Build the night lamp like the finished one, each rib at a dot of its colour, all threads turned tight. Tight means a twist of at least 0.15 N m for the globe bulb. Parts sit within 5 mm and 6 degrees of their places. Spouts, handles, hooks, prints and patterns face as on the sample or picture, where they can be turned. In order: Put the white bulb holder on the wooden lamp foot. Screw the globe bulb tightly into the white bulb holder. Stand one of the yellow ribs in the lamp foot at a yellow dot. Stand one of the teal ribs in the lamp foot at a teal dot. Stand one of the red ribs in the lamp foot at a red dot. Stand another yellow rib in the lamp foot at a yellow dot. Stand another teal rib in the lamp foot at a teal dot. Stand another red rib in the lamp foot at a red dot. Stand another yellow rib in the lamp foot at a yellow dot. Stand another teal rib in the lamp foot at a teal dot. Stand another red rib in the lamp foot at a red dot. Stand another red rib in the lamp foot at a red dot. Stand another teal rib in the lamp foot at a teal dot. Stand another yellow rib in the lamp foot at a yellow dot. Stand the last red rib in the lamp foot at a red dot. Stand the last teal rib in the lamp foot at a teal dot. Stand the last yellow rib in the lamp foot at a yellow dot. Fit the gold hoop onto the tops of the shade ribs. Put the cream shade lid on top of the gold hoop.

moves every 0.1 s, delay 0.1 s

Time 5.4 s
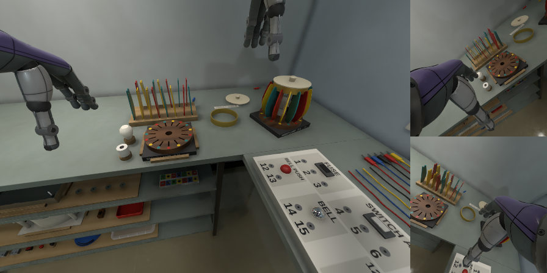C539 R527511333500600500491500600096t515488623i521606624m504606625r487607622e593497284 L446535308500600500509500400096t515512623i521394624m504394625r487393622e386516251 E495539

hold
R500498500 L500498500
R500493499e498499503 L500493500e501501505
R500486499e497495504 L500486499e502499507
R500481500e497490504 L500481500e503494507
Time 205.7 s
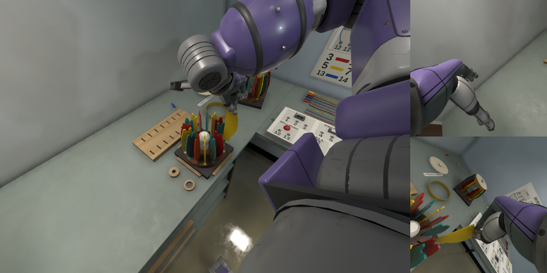C549 R524574343535594498537488592000t515539624i517552625m507545562r490544555e568505331 L387535263500600500565500424096t515512623i521394624m504394625r487393622e391528182 E459549

R491518502501501500500
R490521502
R490521502e480504507
R492519501e483502505
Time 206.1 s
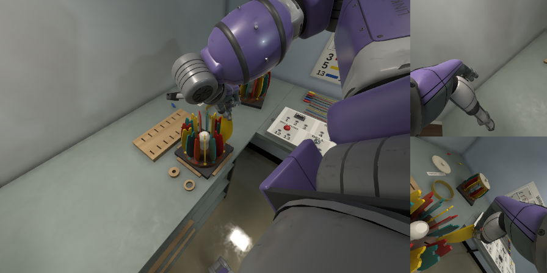C549 R521582344535594498538487592000t515539624i517552625m507545562r490544555e561507334 L387535263500600500565500424096t515512623i521394624m504394625r487393622e391528182 E459549

R495515501500500500500
R498512501
R499511501
R500512500
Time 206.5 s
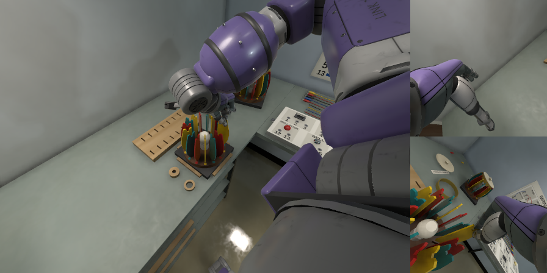C549 R519588344536593498538487592000t515539624i517552625m507545562r490544555e556508335 L387535263500600500565500424096t515512623i521394624m504394625r487393622e391528182 E459549

R501511500
R500508500
R500505499
R500504499
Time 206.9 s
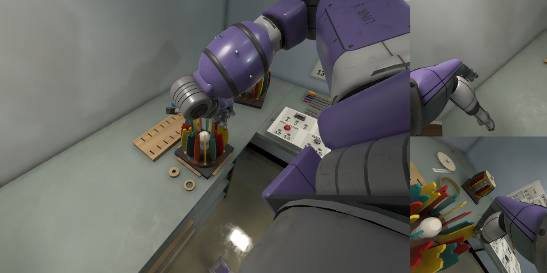C549 R519592344536593499538487592000t515540624i517552625m507545562r490544555e554510336 L387535263500600500565500424096t515512623i521394624m504394625r487393622e391528182 E459549

hold
hold
R501501500
R501497500
R501491500
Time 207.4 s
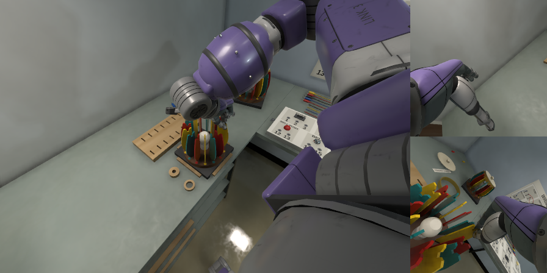C549 R519592344535593499538487592000t515540624i517552625m507545562r490544555e554510336 L387535263500600500565500424096t515512623i521394624m504394625r487393622e391528182 E459549

R501485499
R503482499t506523491
R505482499
R508480499e513491493
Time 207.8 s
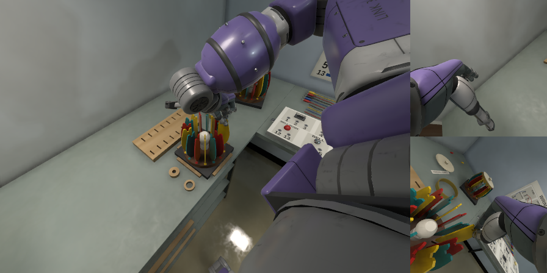C549 R519586344535594498538487592000t515539624i517552625m507545562r490544555e557508335 L387535262500600500565500424096t515512623i521394624m504394625r487393622e391528182 E459549

R509477499501501499500
R509477499
R508482498
R506487499
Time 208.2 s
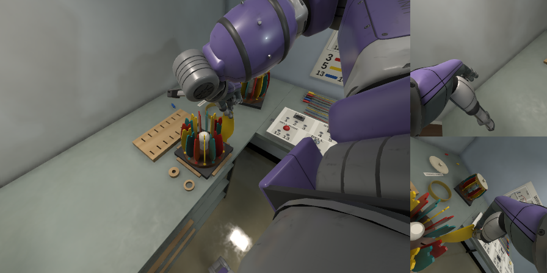C549 R523578344536593499538486591000t516540624i517552625m507545562r490544555e563506333 L386536263500600500565500424096t515512623i521394624m504394625r487393622e391528182 E459549

R504492500
R501496500
hold
hold
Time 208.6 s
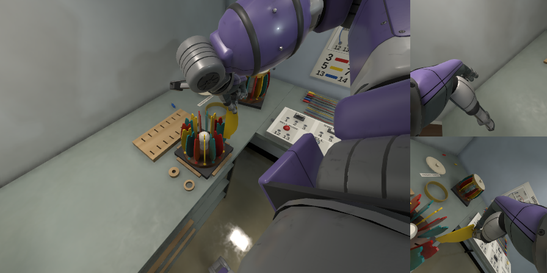C549 R525573343536593499538486591000t516540624i517552625m507545562r490544555e567505331 L386536263500600500565500424096t515512623i521394624m504394625r487393622e391528182 E459549

hold
hold
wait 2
R499503500
R497507499
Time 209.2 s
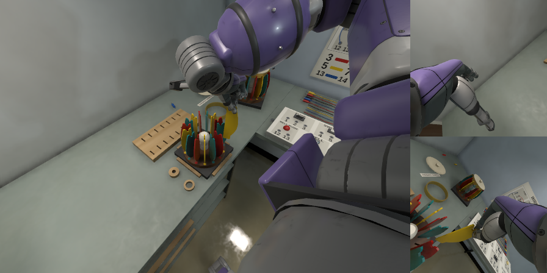C549 R524574343536593499538486591000t516540624i517552625m507545562r490544555e567505331 L386536263500600500565500424096t515512623i521394624m504394625r487393622e391528182 E459549

R494513499501500500500
R491518500
R489520500e480503507
R489521499e480502507
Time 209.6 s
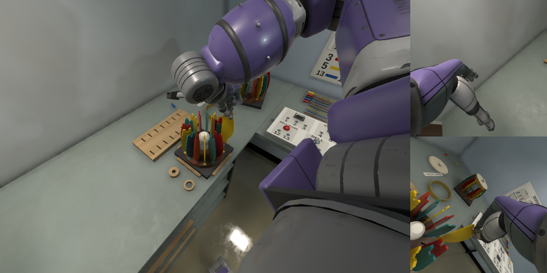C549 R521580343536593500538485591000t516540624i517552625m507545562r490544555e562506333 L386536263500600500565500424096t515512623i521394624m504394625r487393622e391528182 E459549

R492519499e484504505
R495515500e491504504
R498512500
R499512500
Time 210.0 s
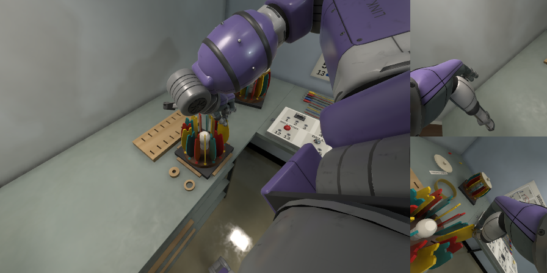C549 R519587343536593500539485591000t516540624i517552625m507545562r490544555e554508335 L387535263500600500565500424096t515512623i521394624m504394625r487393622e391528182 E459549

R500512500
R500511500
R500509500
R500505500
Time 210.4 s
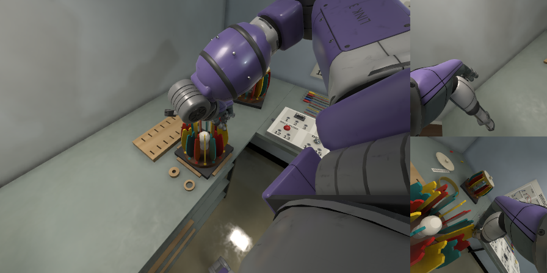C549 R518592343536593500539485591000t515540624i517552626m507545562r490544555e552510336 L387535263500600500565500424096t515512623i521394624m504394625r487393622e391528182 E459549

hold
R501504500
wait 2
R501501500
R501498500
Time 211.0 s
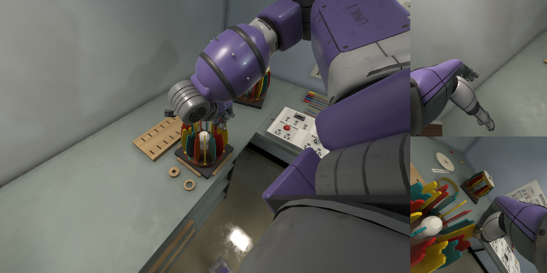C549 R518592343536593500539485591000t515540624i517553626m507545562r490544555e552511337 L387535263500600500565500424096t515512623i521394624m504394625r487393622e391528182 E459549

R501492500
R501485500
R503481500500499500500
R506481499
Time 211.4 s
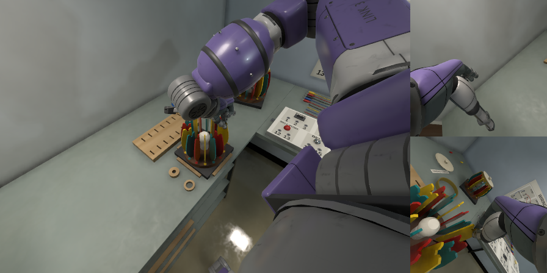C549 R519589343536593500539485591000t516540624i517553626m507545562r490544555e554509336 L387535263500600500565500424096t515512623i521394624m504394625r487393622e391528182 E459549

R509479500499500500500e518491494
R510478501499500500500e520491492 Le500502501
R509479500e520494493
R509482500e517498494
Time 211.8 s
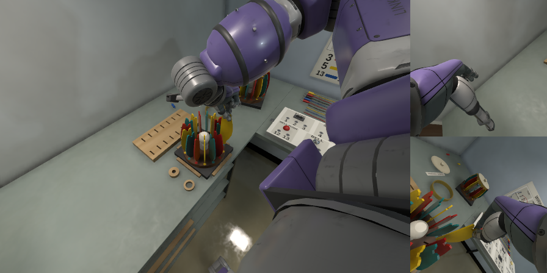C549 R522580343536593499538486592000t516540624i517553626m507545562r490544555e561506333 L386535263500600500565500424096t515512623i521394624m504394625r487393622e391528182 E459549

R506485501500500500500e512495494
R503492500e507497497
R501497500e502500499
hold
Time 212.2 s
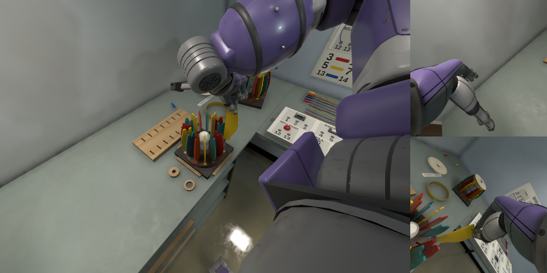C549 R525573343536593499537487592000t516540624i517553626m507545562r490544555e567504331 L387535262500600500565500424096t515512623i521394624m504394625r487393622e391529182 E459549

R501501500
hold
hold
hold
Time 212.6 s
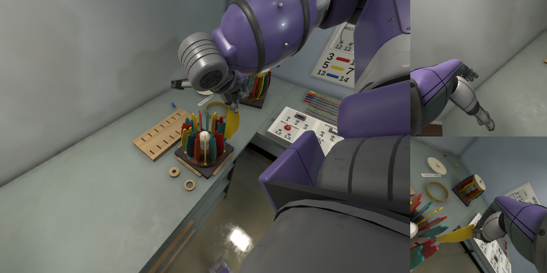C549 R525572343536593499538487592000t516540624i517553626m507545562r490544555e568504330 L387534262500600500565500424096t515512623i521394624m504394625r487393622e391528182 E459549

hold
R498503500
R496507500
R493512499
R491518499
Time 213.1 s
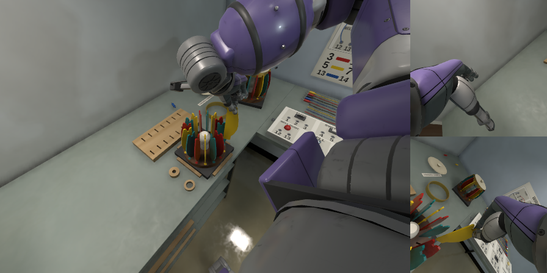C549 R524574343536593499538487592000t516540624i517553626m507545562r490544555e566504331 L387534262500600500565500424096t515512623i521394624m504394625r487393622e391528182 E459549

R489521499
R489521499
R491519500
R495515500
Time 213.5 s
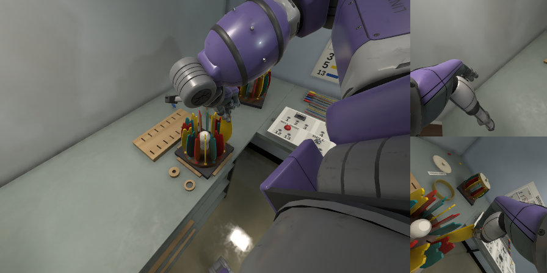C549 R520582342536593499538487592000t516540624i517553626m507545562r490544555e558506334 L387534262500600500565500424096t515512623i521394624m504394625r487393622e391528182 E459549

R497513500
R499512500
R500511500
R500511499e497502502
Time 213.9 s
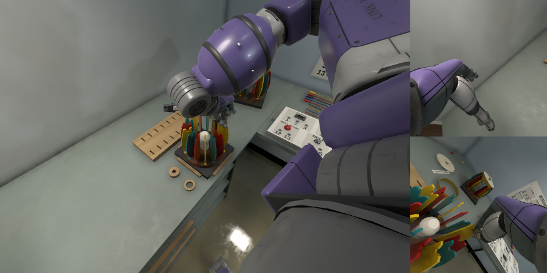C549 R518588342536593499538487592000t516540624i517553626m507545562r490544555e554509336 L387534262500600500565500424096t515512623i521394624m504394625r487393622e391528182 E459549

R500508500e497501501
R500506500e498501501
Re499502501
hold
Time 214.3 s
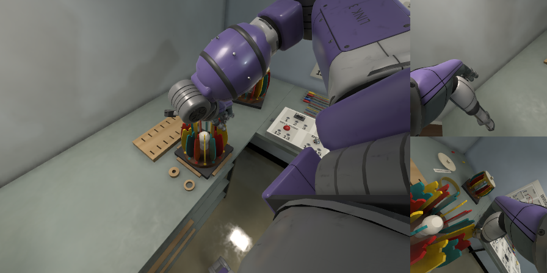C549 R518592343536593499537486592000t515540624i517553626m507545562r490544555e552510337 L387535263500600500565500424096t515512623i521394624m504394625r487393622e391529182 E459549

hold
hold
R501501500
R501498500
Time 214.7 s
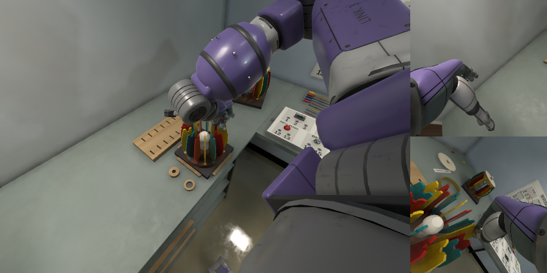C549 R518592343536593499537486592000t515540624i517553626m507545562r490544555e552510337 L387535263500600500565500424096t515512623i521394624m504394625r487393622e391528182 E459549

R502492500
R502485500
R503481500500499500500
R506482500
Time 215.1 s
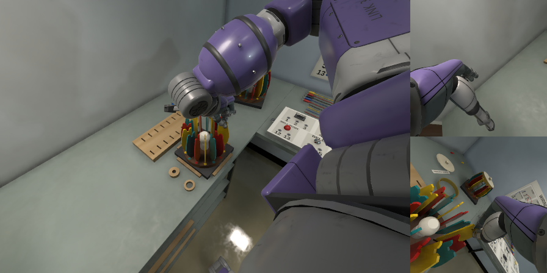C549 R519587342536593499537487592000t516540624i517553626m507545562r490544555e555509336 L387535262500600500565500424096t515512623i521394624m504394625r487393622e391528182 E459549

R508480501e516490493
R510477501499500500500
R510478501
R508482500
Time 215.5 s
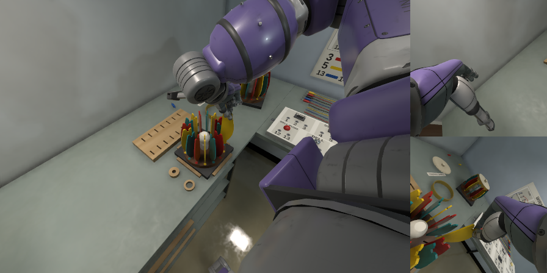C549 R522578343535594499537487592000t516540624i517553626m507545562r490544555e562505333 L387535263500600500565500424096t515512623i521394624m504394625r487393622e391528182 E459549

R505486500500500500500
R503492501
R502497501
hold
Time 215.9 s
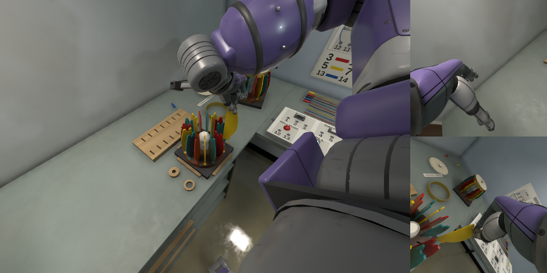C549 R524573343535594498537488592000t516540624i517553626m507545562r490544555e568505331 L387535263500600500565500424096t515512623i521394624m504394625r487393622e391529182 E459549

hold
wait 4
R499502500
R497506500
R494512500
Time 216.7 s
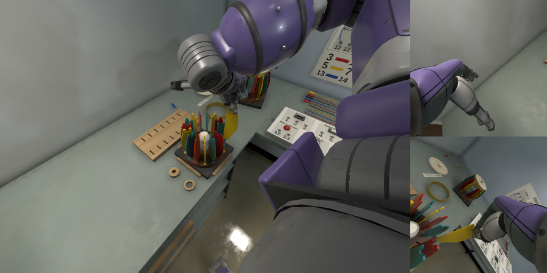C549 R524574343535594498537488592000t516540624i517553626m507545562r490544555e567505331 L387535263500600500565500424096t515512623i521394624m504394625r487393622e391529182 E459549

R491518501
R489521501
R490521500e481504507
R492518500e484503505
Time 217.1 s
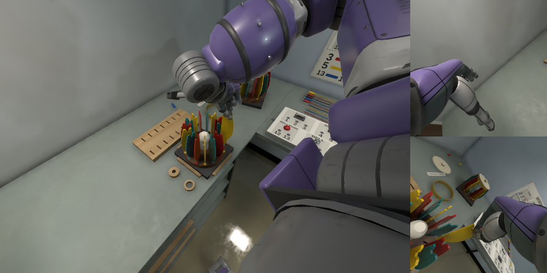C549 R521581343536593498537487592000t516540624i517553626m507545562r490544555e561506333 L387535263500600500565500424096t515512623i521394624m504394625r487393622e391529182 E459549

R495515501e489503503
R498513500
R499512500
R500512500
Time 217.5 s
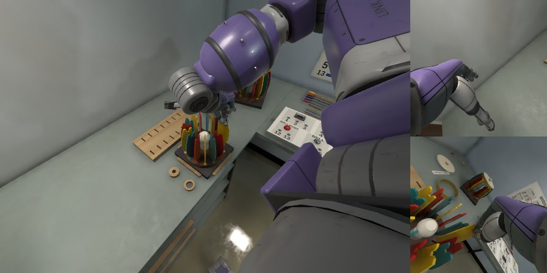C549 R519587343536593499537487592000t516540624i517553626m507545562r490544555e555508335 L387535263500600500565500424096t515512623i521394624m504394625r487393622e391528182 E459549

R500510500
R500508500
R500506500
hold
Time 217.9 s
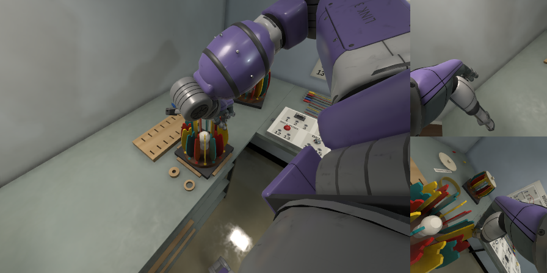C549 R519592343535593499537488592000t516540624i517553626m507545562r490544555e554510336 L387535263500600500565500424096t515512623i521394624m504394625r487393622e391528182 E459549

hold
hold
R500502500t506523490i505476488
R500504500
R500507500
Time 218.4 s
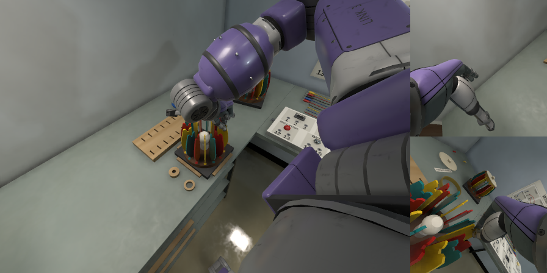C549 R519593343535594498537488592000t515540624i516553626m507545562r490544555e554510336 L387535263500600500565500424096t515512623i521394624m504394625r487393622e391528182 E459549

R500509500e500508502
R500511500e502511503
R501511500e501511502
R501509500
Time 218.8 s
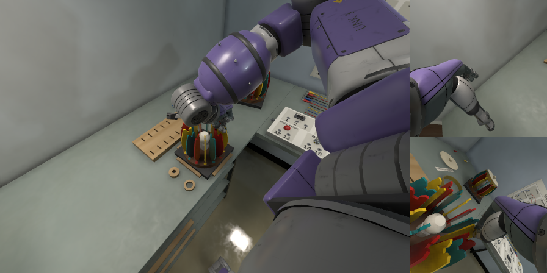C549 R519596343535594498537488592000t515540624i516553626m507545562r490544555e553513337 L387535263500600500565500424096t515512623i521394624m504394625r487393622e391528182 E459549

R500506500
hold
hold
hold
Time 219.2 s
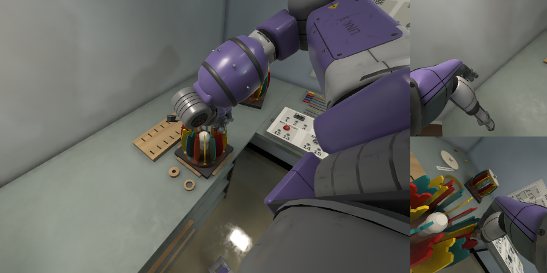C549 R518597344535594499537487592000t515540624i516553626m507545562r490544555e553515338 L387535263500600500565500424096t515512623i521394624m504394625r487393622e391529182 E459549

Rt505517493i504481492
R501502500t502506498i501493498
R501501500t500499500i500501500
R501500501t500499500i500501500
R501495500t500498500i500501500
R501488500t501498500i500502500
R501476503500498501500t500496500i499505499m500500502r500499502
